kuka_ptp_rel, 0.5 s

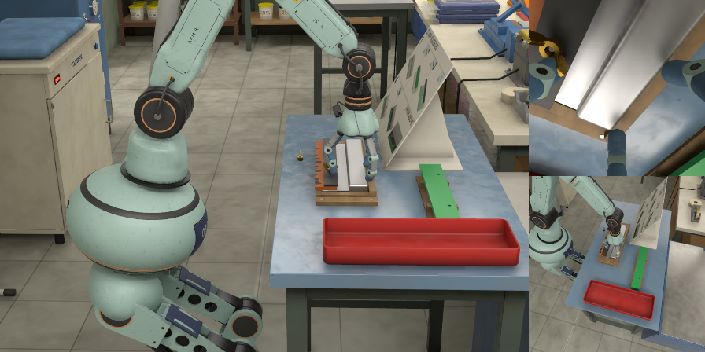R joints 3 11 114 1 43 -4, 405 -23 52, 0 0 -100, 100 0 0, 83, tips 0 -53 147, 41 24 146, -42 24 147. Torso joints 149. Base. Camera 306 -1723 758, -6 92 -39, 100 6 -2

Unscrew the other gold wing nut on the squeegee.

PTP_REL {A1 -2.90, A2 -2.83, A3 4.64, A4 -0.83, A5 -1.82, A6 3.44}
GRIP(79.3)
SET_thumb({thumb_x 0.0, thumb_y 2.1, thumb_z 0.1})
SET_base({forward 0.0, left 0.0, turn_left 0.01})
